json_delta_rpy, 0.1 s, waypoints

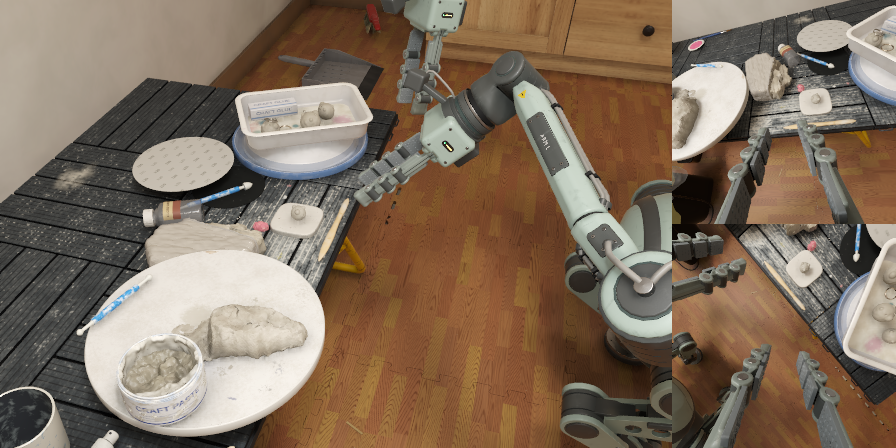R 620 -99 497, 11 19 -98, 61 -79 -8, 37. L 642 78 445, 72 12 -69, 13 -99 -4, 37. Camera 475 809 972, 23 -75 -63, -96 -28 -1

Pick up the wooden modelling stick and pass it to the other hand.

{"right": {"position": {"x": 21.1, "y": 21.9, "z": -19.8}, "rotation": {"roll": 1.6, "pitch": -2.7, "yaw": 7.9}}, "left": {"position": {"x": -40.1, "y": 20.3, "z": 16.1}, "rotation": {"roll": 0.4, "pitch": -6.0, "yaw": 5.5}}}
